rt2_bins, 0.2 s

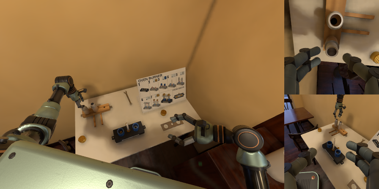R 333 -73 401, 12 88 -46, 99 -7 11, 56, tips 0 -37 146, 12 36 146, -12 35 147. L 477 556 157, 0 0 -100, -82 -58 0, 42, tips 0 30 145, 12 -29 147, -12 -29 147. Base. Head 12 53. Camera 125 17 884, 59 13 -80, 22 -98 0

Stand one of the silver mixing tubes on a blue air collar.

0 128 128 128 128 128 128 142 128 128 128 128 128 128 128 128 128 125 129 112 128 127 128 171 128 128 128 128 128 128 128 128 128 128 128 128 128 128
